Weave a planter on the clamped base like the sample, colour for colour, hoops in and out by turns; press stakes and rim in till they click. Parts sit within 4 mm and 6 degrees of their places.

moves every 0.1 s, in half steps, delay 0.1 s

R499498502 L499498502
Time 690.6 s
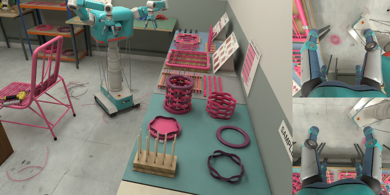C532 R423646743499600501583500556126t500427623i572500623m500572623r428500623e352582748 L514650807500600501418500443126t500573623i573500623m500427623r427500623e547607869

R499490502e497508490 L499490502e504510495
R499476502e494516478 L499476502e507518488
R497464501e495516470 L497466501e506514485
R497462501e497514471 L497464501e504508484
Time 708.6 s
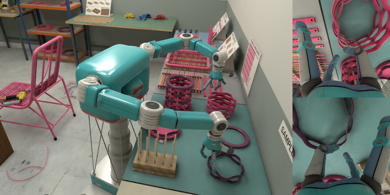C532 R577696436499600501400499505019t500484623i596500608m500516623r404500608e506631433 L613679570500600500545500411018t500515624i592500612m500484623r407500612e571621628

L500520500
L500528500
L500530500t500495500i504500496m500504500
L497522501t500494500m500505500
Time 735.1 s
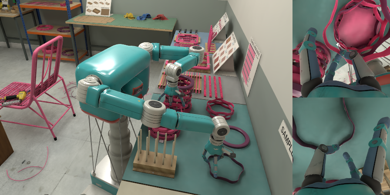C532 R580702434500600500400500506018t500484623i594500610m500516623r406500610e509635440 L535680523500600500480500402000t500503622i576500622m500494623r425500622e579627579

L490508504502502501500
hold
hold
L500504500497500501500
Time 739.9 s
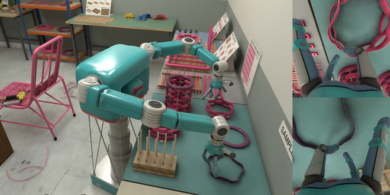C532 R580702434500600500400500506018t500484623i594500610m500516623r406500610e509635440 L615693567500600500546500411017t500515623i596500608m500485623r405500610e573627623

L497518501
L497526501
L498528499t500496500m500504500r498500498
L497520501m500505500
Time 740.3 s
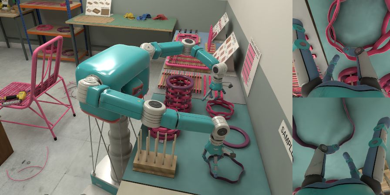C532 R580702434500600500400500506018t500484623i594500610m500516623r406500610e509635440 L615699566500600500546500411014t500514623i596500608m500486623r405500610e573630623

L499510502t500496500
L499502502t500496500m500505500
Lt500496500m500505500
Lt500496500m500505500r498500498
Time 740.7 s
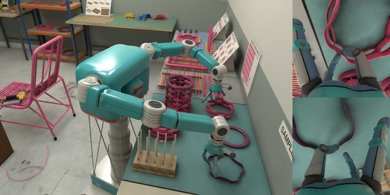C532 R580702434500600500400500506018t500484623i594500610m500516623r406500610e509635440 L615700567500600500546500411005t500509623i596500608m500490623r406500610e573631623

Lt500495500m500506500
Lt500495500m500505500
Lt500499500m500502499
Lt500489492i498500502m500518487r499500499
Lt500479483i496500504m500531472r502500501
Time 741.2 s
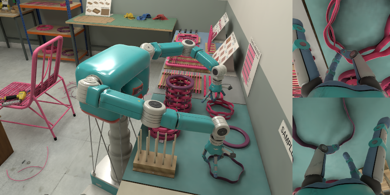C532 R580702434500600500400500506018t500484623i594500610m500516623r406500610e509635440 L615700567500600500546500411000t500507624i596500608m500493624r406500610e573631623

Lt500473476i495500504m500537461r504500504
Li495500504m500535463r505500504
L498496499i495500504m500535464r505500503
L498486499i495500504r504500503
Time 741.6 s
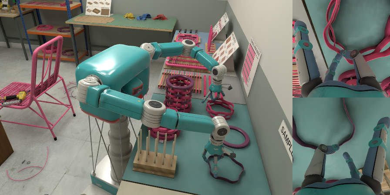C532 R580702434500600500400500506018t500484623i594500610m500516623r406500610e509635440 L615700567500600500546500411000t500505622i591500613m500496622r411500614e573631623

L497472497t500475478i494500504r504500503
L492452482i494500504r505500503
L485440462i495500503r502500501
L473440438500502500500i495500503
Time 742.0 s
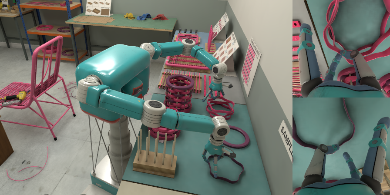C532 R580702434500600500400500506018t500484623i594500610m500516623r406500610e509635440 L614691562500600500546500411000t500505622i584500618m500496622r417500619e574627621

L463448421r502500501
L452454414
L447460417500502500500i497500501r504500502
L440466418
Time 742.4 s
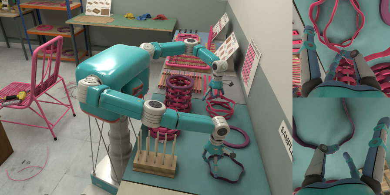C532 R580702434500600500400500506018t500484623i594500610m500516623r406500610e509635440 L606683547500600500545500411000t500505622i581500620m500496622r418500619e577625611

L432470421i498500501r503500501
L426472427499502502500i497500501r503500501
L421472434
L413476442i497500501r503500501
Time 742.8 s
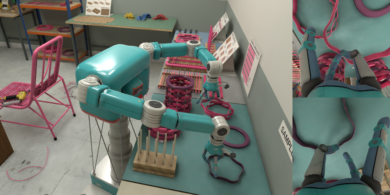C532 R580702434500600500400500506018t500484623i594500610m500516623r406500610e509635440 L591677530499600500544501410000t500505622i577500621m500496622r422500621e580624600

L409478449498502499500
L403480457
L400484465500502500500
L396486474
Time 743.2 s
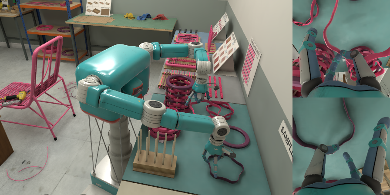C532 R580702434500600500400500506018t500484623i594500610m500516623r406500610e509635440 L571673520500600500543500410000t500505622i575500622m500496622r425500621e580623590

L395488482e497488454
L393492492500502500500
L392496502
L393500509499502502500
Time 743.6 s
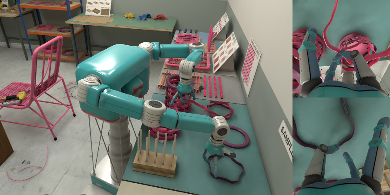C532 R580702434500600500400500506018t500484623i594500610m500516623r406500610e509635441 L549671517501600500542500409000t500505622i575500622m500496622r425500622e579621580

L397504515
L408512521
L422520523500502500500
L448522518
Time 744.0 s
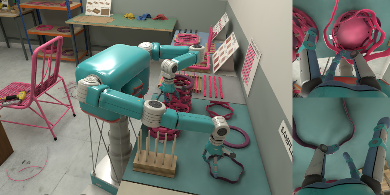C532 R580702434500600500400500506018t500484623i594500610m500516623r406500610e509635441 L528673520500600500541500409000t500505622i575500622m500496622r425500622e578622570

L472520510
L487510506
hold
hold
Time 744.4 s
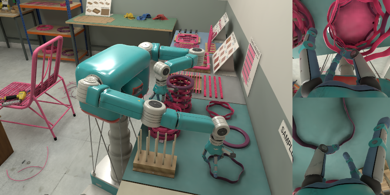C532 R580702434500600500400500506018t500484623i594500610m500516623r406500610e509635441 L522677522500600500540500408000t500505622i575500622m500496622r425500622e577624568

hold
L499504502
L499510502
L499512502
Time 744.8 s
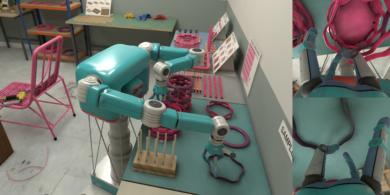C532 R580702434500600500400500506018t500484623i594500610m500516623r406500610e509635441 L522678522500600500540500408000t500505622i575500622m500496622r425500622e577625569

L499512502498500499500
L499510502
L499508502t500480485m500529475
L499504502t500493496m500512493
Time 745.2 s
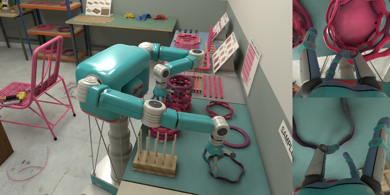C532 R580702434500600500400500506018t500484623i594500610m500516623r406500610e509635441 L523681523500600499540499408000t500505622i575500622m500496622r425500622e577627569

L497502501t500501500m500499500
Lt500502500m500498500
Lt500503500m500497500
Lt500504500m500496500
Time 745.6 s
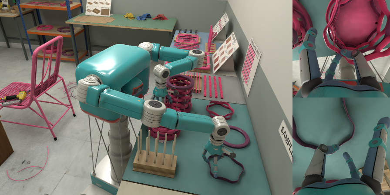C532 R580702434500600500400500506018t500484623i594500610m500516623r406500610e509635441 L522682523500600499540499408001t500508622i575500622m500493623r425500622e577627569

Lt500507500i510500495m500492500r491500495
Li512500494r486500492
Lt500504501i514500492
R499502502499500497500 L500492500t500502501i511500492m500497501r487500492
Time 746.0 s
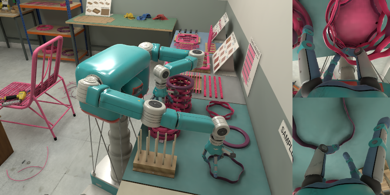C532 R580702434500600500400500506018t500484623i594500610m500516623r406500610e509635441 L522682523500600499540499408015t500514622i586500616m500486622r414500616e577628569

R499512502498500495500 L500480500i509500493r491500494
R498520499498500495500 L508466497500496500500t500501500i507500495r494500495
R498526499500500496500 L524452488500492500500m500499500
R500526500t500505500i502500498m500495500r498500498 L549452479500488500500r499500499
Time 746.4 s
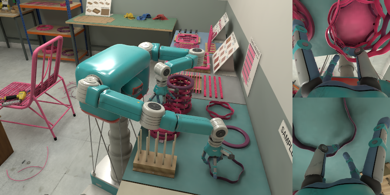C532 R580706434503600499400503506018t500484623i594500610m500516623r406500610e508637438 L525675521500600499543499410017t500515623i596500609m500485623r406500611e578623570

R499518502 L576466472500484500500r497500497
R499508502t500505500 L595482471500482500500i502500498r497500497
Rt500505500m500495500 L602496476500482500500r497500497
Rt500505500m500495500 L605506486501482498500
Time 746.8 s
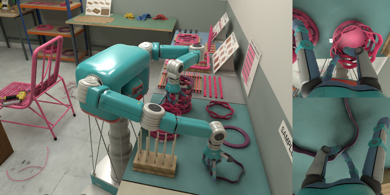C532 R580709434503600499400503506007t500490623i594500611m500511623r406500610e508639440 L544671515500600499554500416018t500516623i595500610m500484623r407500611e579621578

Rt500505500m500495500 L605512496501480498500
Rt500505500m500494500 L603516506500480500500
Rt500504498m500494497 L600520518498482499500
Rt500514489i500500499m500478484r500500499 L598524530499482497500
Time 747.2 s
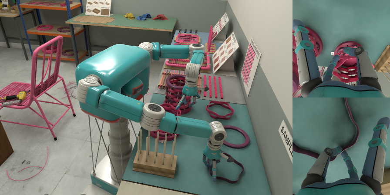C532 R580709434503600499400503506000t500494624i594500611m500507624r406500610e508639440 L567675516500600500566500425018t500516623i595500610m500484623r407500611e580624587

Rt500524480i498500502m500467468r502500502 L594526540501482498500
Rt500527476i495500504m500464463r505500504 L588528548500482500500
Ri495500504m500465465r505500504 L582528559500482500500
R497496501i495500504r505500504 L576530569501482498500
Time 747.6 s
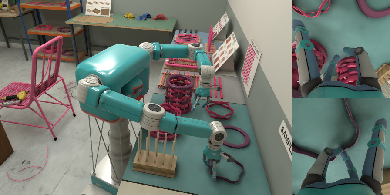C532 R580709434503600499400503506000t500496622i590500614m500505622r410500614e508639440 L587682526500600500575500434018t500516623i595500610m500484623r407500611e580626598

Rt500526478i496500503r504500503 L569530575501482498500
Ri497500502r503500502 L561530580500482500500e488502562
L554532586498480499500
L545532587500482500500
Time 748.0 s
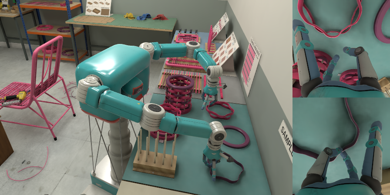C532 R580709434503600499400503506000t500496622i585500617m500505622r415500617e508639439 L602690546500600500585500447018t500516623i595500610m500484623r407500611e577628611

Ri498500501r502500501 L535532581500484500500
L524530565500486500500
Ri497500502r503500502 L513522544501490498500
L506512524
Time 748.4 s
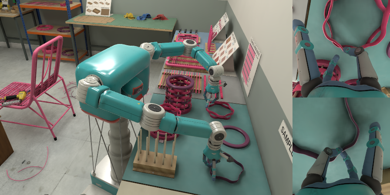C532 R580709434503600499400503506000t500496622i583500618m500505622r417500618e508639439 L607696557500600500589500455018t500516623i595500610m500484623r407500611e574629620

Ri497500501r503500501 L501504509
Ri499500500r501500500
hold
Ri497500501r503500501
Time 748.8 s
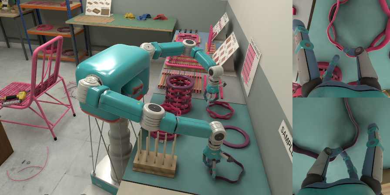C532 R580709434503600499400503506000t500496622i581500619m500505622r419500619e508639439 L607697559500600500589500455018t500516623i595500610m500484623r407500611e574629621

R499490502
R499478502i495500502r505500502
R494458504498496499500
R487434510500488500500
R476418518500482500500
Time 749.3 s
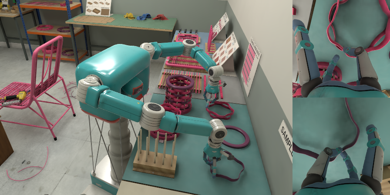C532 R579703435503600498400503503000t500496622i576500621m500505622r424500621e506633434 L607697559500600500589500455018t500516623i595500610m500484623r407500611e574629621

R461412534500480500500
R445414547499478502500
R437422557499476502500
R431434561500476500500
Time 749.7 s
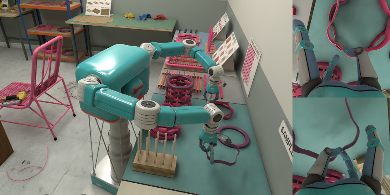C532 R570685443503600499401503488000t500496622i576500621m500505622r424500621e499620422 L607697558500600500589500455018t500516623i595500610m500484623r407500611e574629621

R427442564499478502500
R425446565501478503500
R423452568501476503500
R421456570499476502500
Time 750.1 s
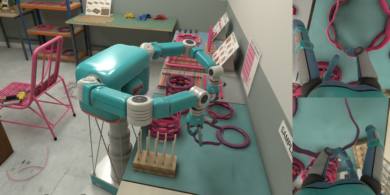C532 R555673457503600499404503471000t500496622i576500621m500505622r424500621e493612416 L607697558500600500589500455018t500516623i595500610m500484623r407500611e574629621

R420462571499476502500
R420466571501478503500
R420472571501478503500
R417478573499476502500
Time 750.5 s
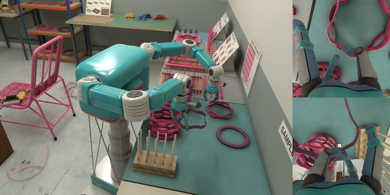C532 R538666472502600499411502455000t500496622i576500621m500505622r424500621e492606416 L607697559500600500589500455018t500516623i595500610m500484623r407500611e574629621

R417488574499476502500e512480520
R423504570501478503500e516486524
R433528560501480503500
R451540541501484503500
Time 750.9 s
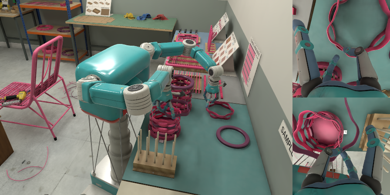C532 R519667489501600499421500438000t500496622i576500621m500505622r424500621e496604421 L607697559500600500589500455018t500516623i595500610m500484623r407500611e574629621

R474536522502488501500
R490524509500492500500
hold
R499500502500500500500
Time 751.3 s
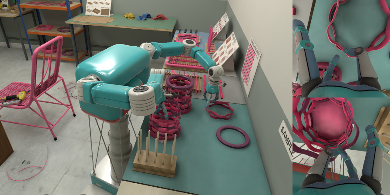C532 R516673492501600499425500433000t500496622i576500621m500505622r424500621e498607423 L607697558500600500589500455018t500516623i595500610m500484623r407500611e574629621

hold
hold
R500502500503500499500
R500506500506500496500
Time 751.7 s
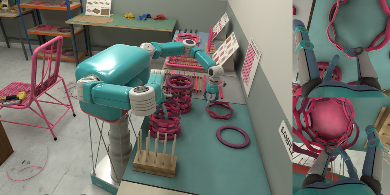C532 R516673492501600500425501434000t500496622i576500621m500505622r424500621e498608423 L607697559500600500589500455018t500516623i595500610m500484623r407500611e574629621

R498510499507500494500
R498512499504502495500
R499512502503502497500
R499510502t500521484m500472476 L499498502
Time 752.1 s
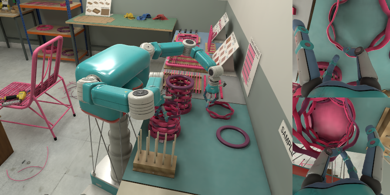C532 R516676492504600504425506434000t500496622i576500621m500505622r424500621e497610421 L607697559500600500589500455018t500516623i595500610m500484623r407500611e574629621

R498506499t500508496m500489494
R498502499t500499500m500501500
Rt500498500m500502500
Rt500497499m500503499
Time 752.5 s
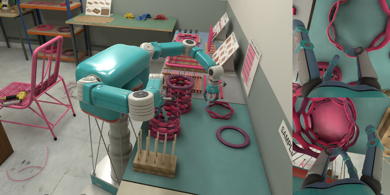C532 R516677492504600504425506434000t500493623i576500621m500507623r424500621e497611420 L607697559500600500589500455018t500516623i595500610m500484623r407500611e574629621

Rt500496499m500503499
Rt500493500i509500495m500507500r491500495
R499498502t500494501i514500492r486500492
Rm500505501
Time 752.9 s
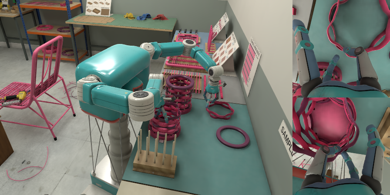C532 R516677492504600504425506434011t500487622i582500618m500512622r418500618e497611421 L607697559500600500589500455018t500516623i595500610m500484623r407500611e574629621

R499488502t500497501i510500494m500504501r491500494 L497506501
R498476499i507500495r493500495 L497516501
R495464491500508500500i506500495r494500495 L499524502
R491454479500518500500r495500496 L500528500t500498500i502500498m500502500
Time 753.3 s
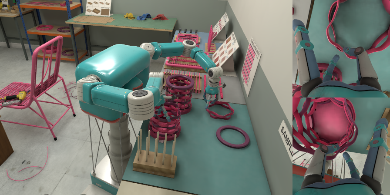C532 R516673491504600504423506436018t500484623i593500611m500515623r407500611e496609420 L607701559500600500589500455018t500516623i595500610m500484623r407500611e574631620

R485448462500526500500i503500497 L498522499t500495500m500505500
R481450445499532502500 L497512501
R478456435501534503500r499500499 L498504499500500500500t500495500m500505500
R478460431501534503500 Lt500495500i502500498m500505500
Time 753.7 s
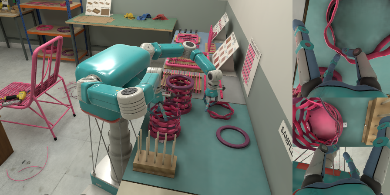C532 R513663480504600504411506455018t500484623i596500608m500516623r404500609e485603411 L607705559500600500589500455009t500511623i594500610m500488623r407500611e574633620

R477462428499536502500 Lt500495500m500505500
R477464428499536502500 L499496502t500495500m500506500
R475466428499536502500e418480463 Lt500495500m500506500
R475468428499536502500e417482469 Lt500492495i501500499m500513492r498500498
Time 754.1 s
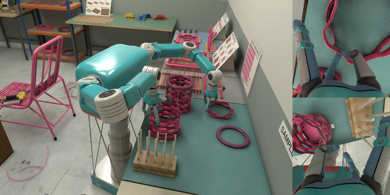C532 R508656464504600503402504481018t500484623i596500608m500516623r404500608e468599401 L607705559500600500589500455000t500506624i594500610m500493624r407500611e574633620

R477468428499534502500e417488471 Lt500482486i499500501m500527478r500500499
R478470427501534503500e419496476 Lt500474476i497500503m500537461r502500502
R476472426499536502500e421498482 Lt500474476i495500504r504500503
R476472426499536502500e425496489 Lt500474477i494500504r504500503
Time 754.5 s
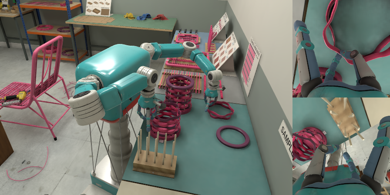C532 R503650448503600502400503508018t500484623i596500608m500516623r404500608e449597396 L607705559500600500589500455000t500504622i591500613m500495622r410500614e574633620

R476474426499534504500e428496493 Lt500474478i495500504m500535464r504500503
R476474426499534504500 Li495500503r504500503
R476476424499536502500 Li494500504
R476480424499536502500 Li496500502
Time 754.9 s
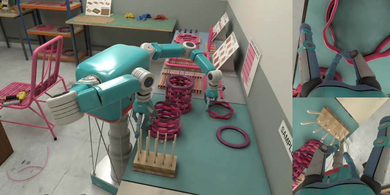C532 R498644431502600501406501534018t500484623i596500608m500516623r404500608e434597395 L607705559500600500589500455000t500504622i585500617m500495622r414500617e574633620

R476486430499532502500 Li496500502
R479492438499528502500
R485498455497522501500 Li496500502
R491504473497514501500
